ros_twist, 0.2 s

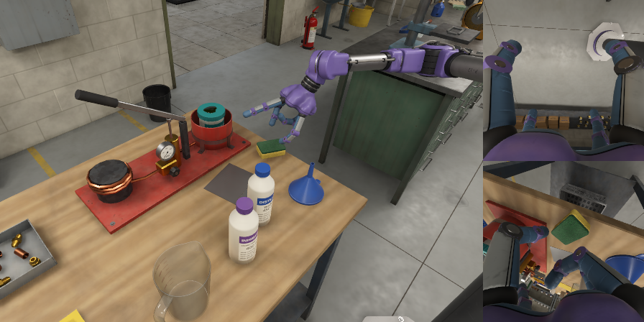R 592 -535 95, 47 8 -88, -19 98 -1, 85, tips 0 -52 179, -26 0 116, 0 52 179, -146 0 158. L 444 406 299, 0 0 -100, 0 -100 0, 195, tips 0 110 179, 110 0 179, 0 -110 179, -110 0 179. Camera 799 361 747, -7 -75 -66, -100 7 3

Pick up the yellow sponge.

right_twist: {linear: {x: -0.034, y: -0.007, z: -0.042}, angular: {x: 0.01, y: 0.14, z: 0.16}}
right_gripper: {position: 0.085}
right_thumb: {thumb_x: 0.000, thumb_y: 0.000, thumb_z: 0.000}
right_index: {index_x: 0.001, index_y: 0.000, index_z: -0.007}
right_middle: {middle_x: 0.000, middle_y: 0.000, middle_z: 0.000}
right_ring: {ring_x: 0.000, ring_y: 0.000, ring_z: 0.000}
left_twist: {linear: {x: 0.000, y: 0.000, z: 0.000}, angular: {x: 0.00, y: 0.00, z: 0.00}}
left_gripper: {position: 0.195}
left_thumb: {thumb_x: 0.000, thumb_y: 0.000, thumb_z: 0.000}
left_index: {index_x: 0.000, index_y: 0.000, index_z: 0.000}
left_middle: {middle_x: 0.000, middle_y: 0.000, middle_z: 0.000}
left_ring: {ring_x: 0.000, ring_y: 0.000, ring_z: 0.000}
